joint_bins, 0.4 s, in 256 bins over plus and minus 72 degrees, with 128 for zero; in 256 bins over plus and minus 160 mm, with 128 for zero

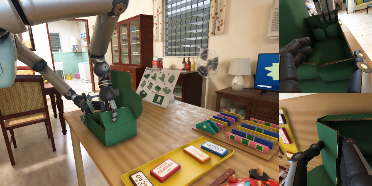R joints 105 7 -125 108 -72 7 95, 436 -116 118, 0 -30 -95, -1 95 -30, 0, tips 0 -11 144, 23 4 147, 0 4 147, -23 4 147. L joints 48 57 -101 94 10 43 118, 438 88 82, 12 -99 -11, -94 -8 -32, 103, tips 0 79 144, 23 -42 147, 0 -41 146, -23 -57 145. Torso joints 766. Base. Camera 151 -751 411, 55 80 -25, 82 -58 -4

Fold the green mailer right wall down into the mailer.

129 139 126 135 131 123 124 0 128 114 134 128 138 133 128 140 134 128 141 134 127 128 128 129 128 127 127 249 128 127 128 128 108 129 128 106 129 128 108 128 128 128 128 128
